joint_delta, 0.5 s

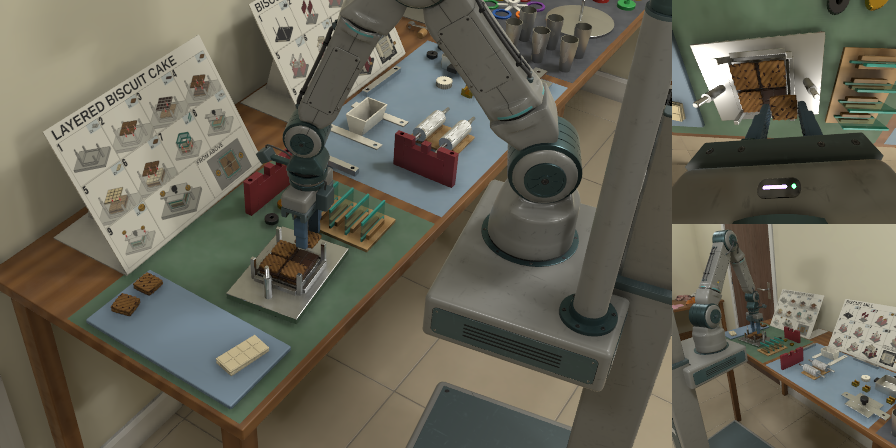R joints -17 29 -2 128 3 22 14, 436 103 885, 0 0 -100, -1 -100 0, 39. Torso joints 555. Base. Camera -145 1244 1982, 32 -70 -64, -91 -42 1

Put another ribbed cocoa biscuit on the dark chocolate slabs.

R503545504496503459498495 B500500500
